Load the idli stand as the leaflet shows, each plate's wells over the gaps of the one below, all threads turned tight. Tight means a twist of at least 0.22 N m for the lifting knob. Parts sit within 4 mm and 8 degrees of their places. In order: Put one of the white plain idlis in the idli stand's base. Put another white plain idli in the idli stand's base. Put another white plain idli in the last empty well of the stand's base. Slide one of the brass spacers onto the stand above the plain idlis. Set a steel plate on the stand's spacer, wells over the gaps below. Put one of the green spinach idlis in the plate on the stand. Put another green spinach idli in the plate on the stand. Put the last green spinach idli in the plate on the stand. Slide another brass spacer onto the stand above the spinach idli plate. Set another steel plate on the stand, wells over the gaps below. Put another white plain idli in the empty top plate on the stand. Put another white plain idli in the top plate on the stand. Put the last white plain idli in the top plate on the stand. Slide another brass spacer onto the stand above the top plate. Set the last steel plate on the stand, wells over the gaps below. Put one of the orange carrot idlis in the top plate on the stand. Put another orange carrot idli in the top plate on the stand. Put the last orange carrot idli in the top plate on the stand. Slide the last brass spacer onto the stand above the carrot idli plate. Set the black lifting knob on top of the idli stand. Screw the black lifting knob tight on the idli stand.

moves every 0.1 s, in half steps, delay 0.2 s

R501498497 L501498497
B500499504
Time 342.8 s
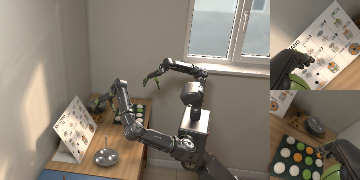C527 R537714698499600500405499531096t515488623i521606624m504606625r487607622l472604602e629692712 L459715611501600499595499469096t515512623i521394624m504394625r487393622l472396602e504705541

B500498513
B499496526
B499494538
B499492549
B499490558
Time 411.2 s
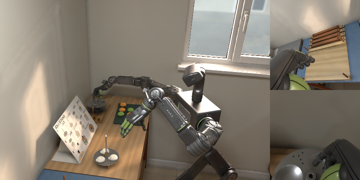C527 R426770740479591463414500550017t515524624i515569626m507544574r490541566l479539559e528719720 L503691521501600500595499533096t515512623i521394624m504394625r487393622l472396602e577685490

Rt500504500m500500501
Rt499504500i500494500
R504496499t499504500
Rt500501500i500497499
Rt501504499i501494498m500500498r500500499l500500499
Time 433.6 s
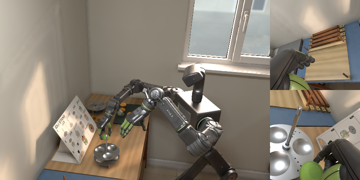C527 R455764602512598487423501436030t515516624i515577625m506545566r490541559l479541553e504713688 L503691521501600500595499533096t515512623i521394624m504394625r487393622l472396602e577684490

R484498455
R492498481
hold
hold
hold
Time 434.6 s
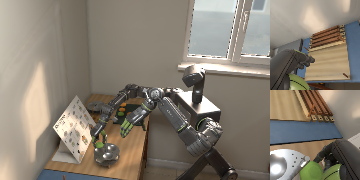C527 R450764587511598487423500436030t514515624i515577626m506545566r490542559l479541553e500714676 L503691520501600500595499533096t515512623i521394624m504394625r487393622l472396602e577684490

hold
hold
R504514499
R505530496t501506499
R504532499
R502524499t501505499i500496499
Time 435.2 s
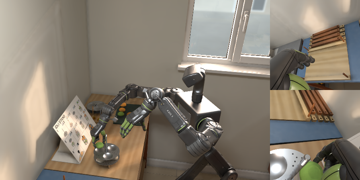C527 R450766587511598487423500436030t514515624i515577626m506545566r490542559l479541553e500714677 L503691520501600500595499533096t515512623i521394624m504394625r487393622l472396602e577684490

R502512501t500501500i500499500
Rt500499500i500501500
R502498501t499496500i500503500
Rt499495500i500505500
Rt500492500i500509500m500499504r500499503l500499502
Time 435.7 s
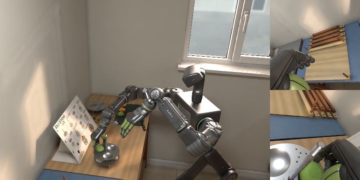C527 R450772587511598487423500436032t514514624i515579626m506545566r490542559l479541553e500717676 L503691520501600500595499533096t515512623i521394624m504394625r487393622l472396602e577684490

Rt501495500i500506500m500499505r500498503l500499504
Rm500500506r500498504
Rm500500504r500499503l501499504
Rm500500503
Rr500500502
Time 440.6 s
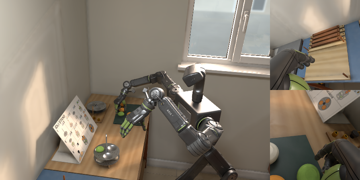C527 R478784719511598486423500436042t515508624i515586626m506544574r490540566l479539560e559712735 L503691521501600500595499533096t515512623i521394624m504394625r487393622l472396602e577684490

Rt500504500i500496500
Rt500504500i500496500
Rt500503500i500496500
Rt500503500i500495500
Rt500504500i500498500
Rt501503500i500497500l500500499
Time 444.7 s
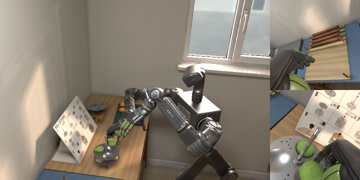C527 R470764593497598483402500518030t515515624i515577625m506544566r490541559l478541554e500721674 L503691520501600500595499533096t515512623i521394624m504394625r487393622l472396602e577684490

R501498504
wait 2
R501498502
hold
R501508502
R502524501
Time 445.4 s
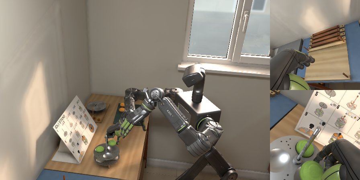C527 R470764593497598483402500518030t513516624i515578626m506544566r490541559l478541554e500721674 L503691520501600500595499533096t515512623i521394624m504394625r487393622l472396602e577684490

R502532501
R502530501t502505500
R502520501t501503500i500497500
Rt499500500i500500501
Rt499498500i500502500
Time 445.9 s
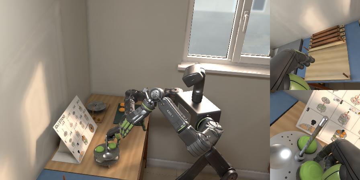C527 R470771593497598483402500518030t514516624i515578626m506544566r490541559l478541554e501725674 L503691520501600500595499533096t515512623i521394624m504394625r487393622l472396602e577684490

Rt499496500i500504500
Rt500492500i500508499m500500502r500500502l500500501
R501498502t501493500i500506499m500500505l500500502
Rt502496500m500500506l500500503
Rm500500505r500500502l500500502
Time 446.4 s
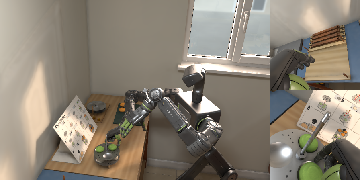C527 R470772593497598483402500518037t513511624i515583626m506544567r490541560l478541554e501725674 L503691520501600500595499533096t515512623i521394624m504394625r487393622l472396602e577684490

Rm500500503l500500502
Rr500500502
Rm500500501r500500502
Rl500499501
Rr500500502
R504490507
R506474519r500499501l501500501
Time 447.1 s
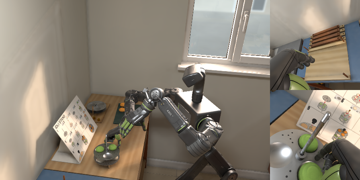C527 R470772593497598483402500518043t515507624i515586625m506543574r490541564l478540558e501725674 L503691520501600500595499533096t515512623i521394624m504394625r487393622l472396602e577684490

R511464545502500499500t500498500i500502500r500499501e507476538
R519466578506500498500l501500501e517474564
R523472604508500498500l500499501e529478583
R522482616510500497500e541484594
R522490621511500497500e551482600
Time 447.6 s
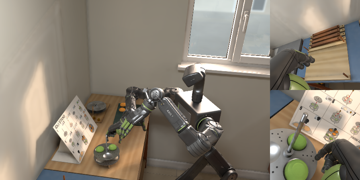C527 R472766603497599485402500518045t515506624i515588625m506543574r490540566l479540559e503721683 L503691520501600500595499533096t515512623i521394624m504394625r487393622l472396602e577684489

R519496620512500498500
R519502620514500498500
R519506620513500496500
R521510619513500496500
R523512618516500497500
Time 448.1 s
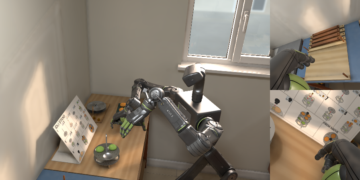C527 R478764636499600495402500518045t515505624i515588625m506543574r490540566l478539560e518717710 L503691521501600500595499533096t515512623i521394624m504394625r487393622l472396602e577684490

R527514617516500497500
R528516615516500497500
R532518614516500497500
R536518612516500497500
R542518613516500497500e605480531
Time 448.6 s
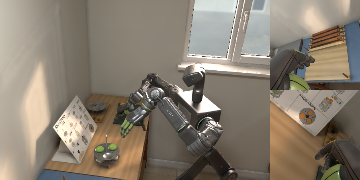C527 R484768670502600509402500518045t515505624i515588625m506543574r490540566l478539560e543713729 L503691521501600500595499533096t515512623i521394624m504394625r487393622l472396602e577684490

R545518610514500498500e606480520
R551518608514500498500e606474512
R559518606514500498500e607472503
R564516602512500498500
R567514599510500499500
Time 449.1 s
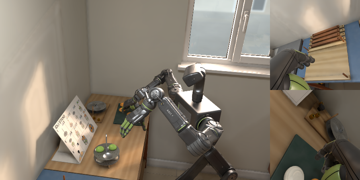C527 R497774705504597524402500518045t515505624i515588625m506543574r490540566l478539560e579705737 L503691521501600500595499533096t515512623i521394624m504394625r487393622l472396602e577684490

R567512591510500499500
R563510577508500498500
R551506560506500498500
R534502538e542490485
R520500519
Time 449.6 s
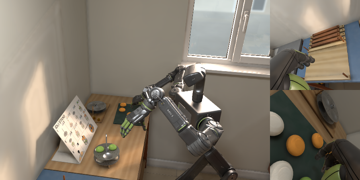C527 R513778729506595532402500518045t515505624i515588625m506543574r490540566l478539560e598697733 L504690521501600500595499533096t515512623i521394624m504394625r487393622l472396602e577684490

hold
R502498499
hold
hold
hold
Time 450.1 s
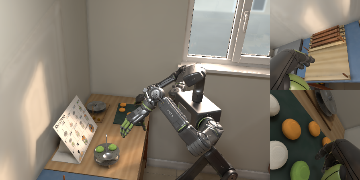C527 R518779734506594533402500517045t515505624i515588625m506543574r490540566l478539560e604696731 L503691521501600500595499533096t515512623i521394624m504394625r487393622l472396602e577684490

hold
R499498496
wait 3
R499518498
R498536499t500505500i500494500
R496538499
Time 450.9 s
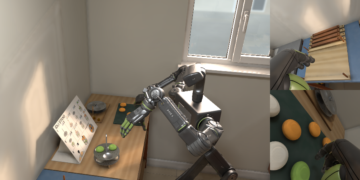C527 R518780734506594533402500518045t515505624i515588625m506543574r490540566l478539560e604697731 L504690521501600500595499533096t515512623i521394624m504394625r487393622l472396602e577684490

R498532499t500505500i500494500
R501518498t500504500i500494500
Rt500504500
Ri500495500
Rt500504500i500495500
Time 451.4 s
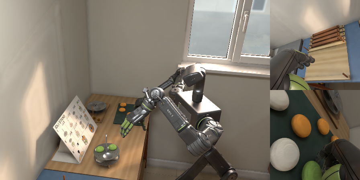C527 R517788734506594533402500518035t515512624i515579625m506543574r490540566l478539560e601702733 L503690521501600500595499533096t515512623i521394624m504394625r487393622l472396602e577684490

Rt500501500i500499500
Rt501505500i501495500m500500498r500500498l500501498
Rm500500497r500500497l501500497
Rt500506500i500494500m500500497l501500497
Rt500507499m500500497r500500497l501500497
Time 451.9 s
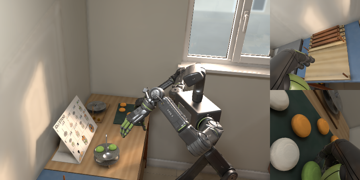C527 R518788734506594533402500518032t515513624i515577625m506543573r490540565l478539559e601702733 L503690521501600500595499533096t515512623i521394624m504394625r487393622l472396602e577684490

Ri500494499m500500497r500500497
Rm500500497l500501498
hold
R499494498m500501498r499501498l500501499
R493478492
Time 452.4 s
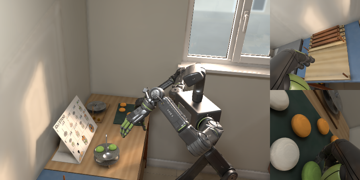C527 R518788734506594533402500518030t515515624i515576625m506544568r491540561l479540555e601702733 L503690521501600500595499533096t515512623i521394624m504394625r487393622l472396602e577684490

R482460482
R461448460
R439442437
R429446417500498500500e418522518
R427454403502494499500e406532520
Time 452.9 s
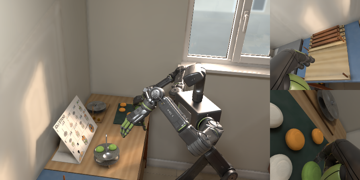C527 R511779728506594533402500518031t515515624i515576625m506545567r490541559l479541554e598699734 L504690521501600500595499533096t515512623i521394624m504394625r487393622l472396602e577684490

R431462395502492499500
R438468389500490500500
R445470385500488500500
R452474381500488500500
R459478377500488500500
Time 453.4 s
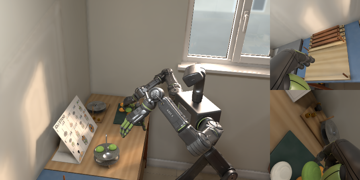C527 R492768700504594534401500511031t515515624i515576625m506545567r490541559l479541554e570707737 L503691521501600500595499533096t515512623i521394624m504394625r487393622l472396602e577684490

R465482375500488500500
R472484371501486502500t499506500r500501499l500500499e374524435
R480486370501486502500e383520424
R486488369500486500500e389516410
R494492368500486500500e400514403
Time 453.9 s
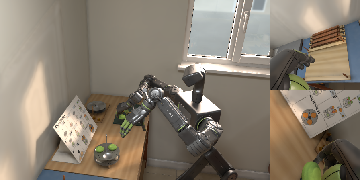C527 R482763666500594534400500499031t515514624i515576625m506545567r490541559l478541554e535715725 L503691521501600500595499533096t515512623i521394624m504394625r487393622l472396602e577684490

R498492369499484502500
R502494368498484501500
R507496369500486500500
R510500367500486500500e446496376
R513502369498486501500e458470375
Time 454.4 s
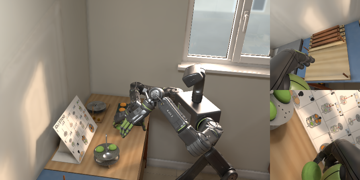C527 R480761629495594534401500485031t514514624i515576625m506545567r490542558l478541553e509719697 L503691521501600500595499533096t515512623i521394624m504394625r487393622l472396602e577684490

R513502371498486501500e470464378
R511504371498488501500e481480374
R506502373498488501500e493498379
R491504380498490501500e502502389
R470506394498490501500
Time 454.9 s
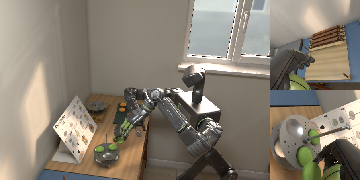C527 R482763593491594533404500473031t514514624i515576625m506545567r490542558l478541553e498714663 L503691520501600500595499533096t515512623i521394624m504394625r487393622l472396602e577684490

R443506429498492501500
R423502465498494501500
R431500492
R451498504
R475496507
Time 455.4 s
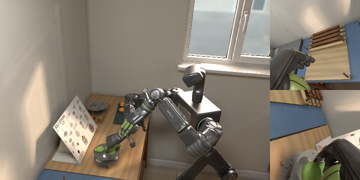C527 R469764572489594533406501467031t514515624i515576625m506545567r490542558l478541553e500715642 L503691520501600500595499533096t515512623i521394624m504394625r487393622l472396602e577684490

hold
R501498504
hold
hold
hold
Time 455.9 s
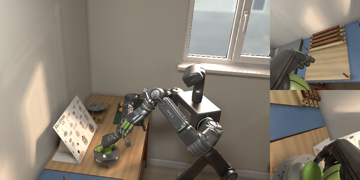C527 R464764572489594532406500466031t514515624i515576625m506545567r490542558l478541553e500715642 L503691520501600500595499533096t515512623i521394624m504394625r487393622l472396602e577684490

R502498506
R502498508
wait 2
R501500502
R504514501
R506530498
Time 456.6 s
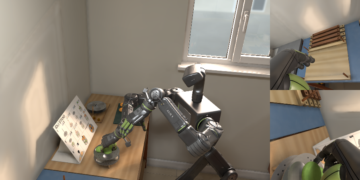C527 R464764573489594532406500466031t514515624i515576625m506545567r490542558l478541553e500715643 L503691520501600500595499533096t515512623i521394624m504394625r487393622l472396602e577684490

R504532499e502512493
R502526501t501504500i501495500
Rt500501500i500498500
R503502503t500499500i500501500
Rt500497500i500503500
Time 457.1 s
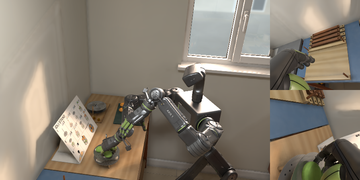C527 R465771572489594532406500467031t514514625i515576625m506545567r490542558l478541553e500718642 L503691520501600500595499533096t515512623i521394624m504394625r487393622l472396602e577684490

R501498502t500495500i500505500
Rt500492500i500509500m500499503r500499503l500500502
Rt500496500i500507500m500499505r500498503
Rm500500505r500498504
Rm500500504r500499503l500500502
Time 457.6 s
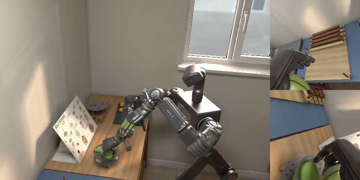C527 R465772572489594532406500467040t514509625i515582625m506544567r490541559l478541554e500718642 L503691520501600500595499533096t515512623i521394624m504394625r487393622l472396602e577684489

Rm500500503
Rr500500502
Rr500500502l500500502
hold
R501494504r500501501
R501478504r500501501l501499502
R499458502t500505500i500494500
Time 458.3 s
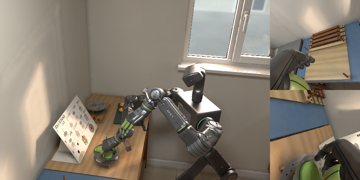C527 R465772572489594532406500466043t515507625i515586625m506544574r490539565l478540558e500718642 L503691520501600500595499533096t515512623i521394624m504394625r487393622l472396602e577684490

R496428499t500511500i500488500l501499501
R494404500i500488500
R492386507t500510500i500495500e501436498
R489382520t500499500i500499500
R491398547498506501500t501502499i501494499m500500499r500500499l500500499
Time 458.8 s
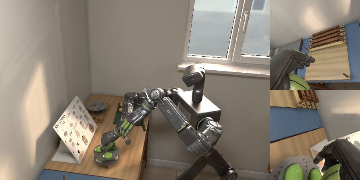C527 R464757572489594532406500466029t515516625i515576626m506544574r490540566l479539560e500711642 L503691520501600500595499533096t515512623i521394624m504394625r487393622l472396602e577684490

R493424575496514499500t500503500i500496500m500500501r500499500l500499500
R500456604489522497500t500504500i500497500m500500499r500500499l500500499
R505482622484528496500t500503500m500500501r500500501l500500501
R507504629484534496500t500503499i500496499m500500499r500501500l501500500e505514613
R509516629482540497500t500501500i499500500m500500501l500500501e513520613
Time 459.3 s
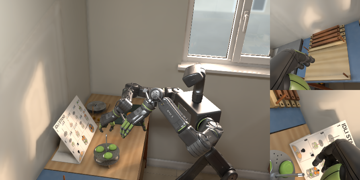C527 R462734587492596528403499476021t515521624i515571625m506543574r490540566l479539559e499700655 L503691520501600500595499533096t515512623i521394624m504394625r487393622l472396602e577684490

R511526626480542498500i500501500e522526608
R508532625479544500500
R507536621478544502500
R504536618478546504500
R503540614481546506500
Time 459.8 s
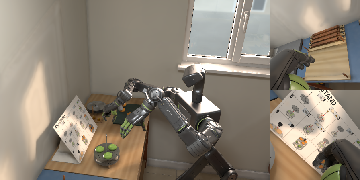C527 R464739621501599511401500512020t515522624i515571625m506543574r490540566l478539560e504707687 L503691520501600500595499533096t515512623i521394624m504394625r487393622l472396602e577685490

R499540609481544508500e558516581
R497542607480544510500
R492546607480544510500
R486550607483544513500
R480550606486544515500
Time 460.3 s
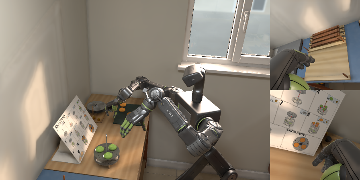C527 R464750652494599491415500553020t515522624i515571625m506543574r490541566l478539560e520713712 L503691521501600500595499533096t515512623i521394624m504394625r487393622l472396602e577684490

R473554604486544515500
R463558599488542516500
R450560590490538516500
R438558579492534515500
R430550561496528514500
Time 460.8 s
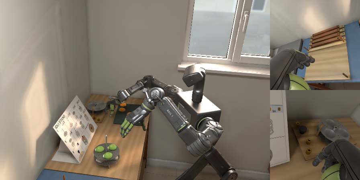C527 R455766681475595482444501583020t515522624i515571625m506543574r490541566l478539560e534717724 L503691521501600500595499533096t515512623i521394624m504394625r487393622l472396602e577684490

R431542542497522511500e462516472
R448528522498514507500
R466514510499506504500
R484504503501502502500
hold
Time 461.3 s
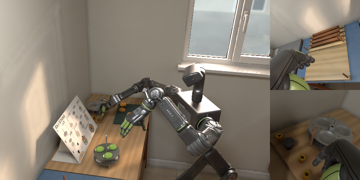C527 R437779697461591485465501594020t515522624i515571625m506543574r490541566l478539560e529720720 L503691521501600500595499533096t515512623i521394624m504394625r487393622l472396602e577684490

hold
hold
hold
hold
R503496495
R504496493
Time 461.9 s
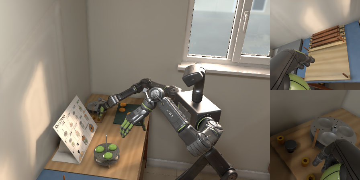C527 R435780697461591485466500594020t515522624i515571625m506543574r490541566l478539560e527721719 L503691521501600500595499533096t515512623i521394624m504394625r487393622l472396602e577684490

hold
hold
hold
R502514501
R503532503t500504500i500496500
R504534501i500497500m500500499r500500499l501500499
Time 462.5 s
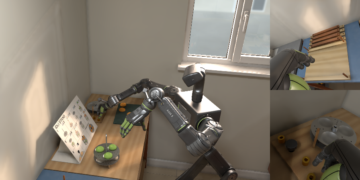C527 R435780696461591485466500594020t515522624i515571625m506543574r490541566l478539560e527721719 L503691521501600500595499533096t515512623i521394624m504394625r487393622l472396602e577684490

R504528499t500504500i500497500m500501500r500499500
R502514499t500505500i500496500m500501500
Rm500500501r500500501
Rt500504500i500496500
R504496499t500504500i500496500
